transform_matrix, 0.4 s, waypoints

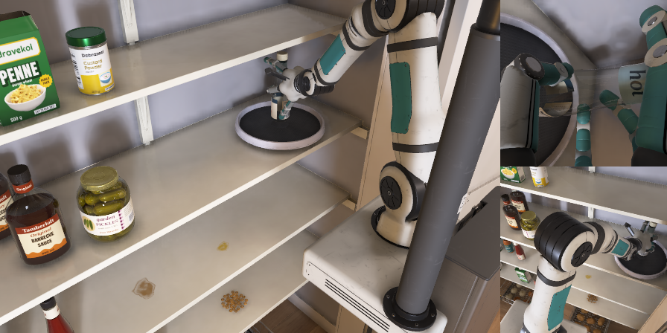R 667 -243 489, 84 -33 -42, -31 -94 12, 45, tips 0 -32 146, 89 -29 145, 17 23 146, -18 25 146, -95 -31 143. Camera -237 720 1081, 61 -55 -57, -67 -74 0
matrix: 0.437 -0.314 0.843 0.667 -0.034 -0.942 -0.333 -0.243 0.899 0.117 -0.422 0.489; gripper: 0.045; thumb: 0.000 -0.032 0.146; index: 0.089 -0.029 0.145; middle: 0.017 0.023 0.146; ring: -0.018 0.025 0.146; little: -0.095 -0.031 0.143

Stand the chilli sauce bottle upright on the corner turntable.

matrix: 0.436 -0.314 0.843 0.667 -0.034 -0.942 -0.333 -0.242 0.899 0.117 -0.422 0.483; gripper: 0.030; thumb: 0.000 0.000 0.126; middle: 0.011 -0.001 0.134; ring: -0.009 -0.002 0.132; little: -0.100 -0.032 0.140
